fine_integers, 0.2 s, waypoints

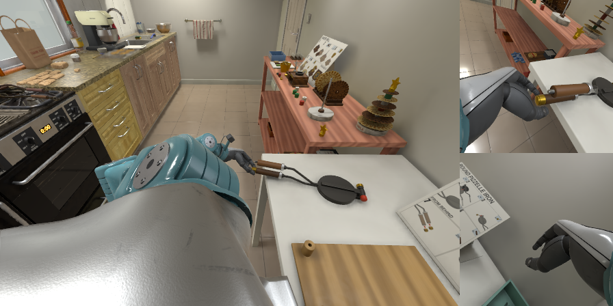R 624 -241 290, 49 11 -87, 84 19 50, 12, tips 15 28 124, 15 67 126, 6 44 74. L 283 605 23, 63 -55 -55, -43 -84 34, 19, tips 15 -23 124, 15 -71 125, 6 -43 74. Base. Head 80 39. Camera 96 84 543, 14 77 -62, 98 -18 0
62400,-24057,29000,17170,21582,5784,1217,1492,2815,12412,1502,6710,12600,609,4353,7405,28335,60533,2334,23637,-3541,10914,1939,1545,-2287,12430,1520,-7106,12530,641,-4344,7403,0,0,0,13900,6744

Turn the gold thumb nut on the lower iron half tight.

62399,-24065,29001,17173,21583,5774,1229,1487,2799,12483,1560,6683,12604,602,4392,7396,28416,60624,2164,20869,-338,8218,1996,1583,-2302,12445,1513,-7173,12508,634,-4359,7421,19,-7,-3,13887,6750
